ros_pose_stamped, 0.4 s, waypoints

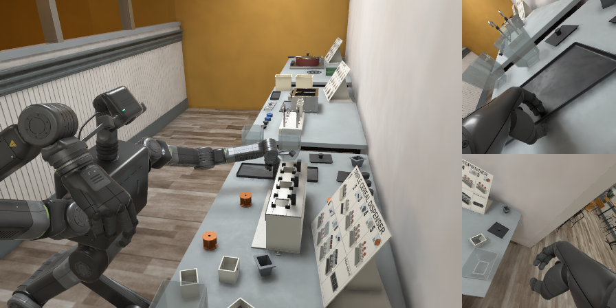R 349 -419 451, -11 4 -99, 96 -25 -12, 23, tips 15 28 124, 23 66 125, 6 66 125, -10 40 66, -22 39 59. L 494 686 19, 0 0 -100, 2 -100 0, 23, tips 15 -28 125, 24 -66 125, 6 -66 125, -10 -40 66, -22 -39 60. Base. Camera 701 -876 831, -24 88 -40, 97 25 -4
right_pose: {position: {x: 0.3491, y: -0.4191, z: 0.4511}, orientation: {x: -0.789, y: -0.612, z: 0.031, w: 0.051}}
right_gripper: {position: 0.0232}
right_thumb: {thumb_x: 0.0149, thumb_y: 0.0276, thumb_z: 0.1240}
right_index: {index_x: 0.0234, index_y: 0.0662, index_z: 0.1254}
right_middle: {middle_x: 0.0062, middle_y: 0.0656, middle_z: 0.1254}
right_ring: {ring_x: -0.0100, ring_y: 0.0400, ring_z: 0.0659}
right_little: {little_x: -0.0217, little_y: 0.0395, little_z: 0.0591}
left_pose: {position: {x: 0.4945, y: 0.6862, z: 0.0186}, orientation: {x: 1.000, y: 0.008, z: 0.001, w: 0.001}}
left_gripper: {position: 0.0227}
left_thumb: {thumb_x: 0.0152, thumb_y: -0.0279, thumb_z: 0.1245}
left_index: {index_x: 0.0238, index_y: -0.0656, index_z: 0.1254}
left_middle: {middle_x: 0.0063, middle_y: -0.0656, middle_z: 0.1253}
left_ring: {ring_x: -0.0100, ring_y: -0.0400, ring_z: 0.0659}
left_little: {little_x: -0.0216, little_y: -0.0391, little_z: 0.0601}
base: {forward: 0.0000, left: 0.0000, turn_left: 0.000}

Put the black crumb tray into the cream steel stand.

right_pose: {position: {x: 0.3498, y: -0.4186, z: 0.4512}, orientation: {x: -0.789, y: -0.611, z: 0.032, w: 0.051}}
right_gripper: {position: 0.0241}
right_thumb: {thumb_x: 0.0154, thumb_y: 0.0273, thumb_z: 0.1238}
right_middle: {middle_x: 0.0062, middle_y: 0.0656, middle_z: 0.1253}
right_ring: {ring_x: -0.0100, ring_y: 0.0400, ring_z: 0.0657}
right_little: {little_x: -0.0217, little_y: 0.0396, little_z: 0.0591}
left_pose: {position: {x: 0.4946, y: 0.6865, z: 0.0148}, orientation: {x: 1.000, y: 0.008, z: 0.000, w: 0.002}}
left_gripper: {position: 0.0111}
left_thumb: {thumb_x: 0.0152, thumb_y: -0.0339, thumb_z: 0.1245}
left_index: {index_x: 0.0239, index_y: -0.0591, index_z: 0.1256}
left_middle: {middle_x: 0.0065, middle_y: -0.0607, middle_z: 0.1253}
left_ring: {ring_x: -0.0100, ring_y: -0.0400, ring_z: 0.0656}
left_little: {little_x: -0.0213, little_y: -0.0387, little_z: 0.0599}
base: {forward: 0.0001, left: -0.0002, turn_left: 0.000}
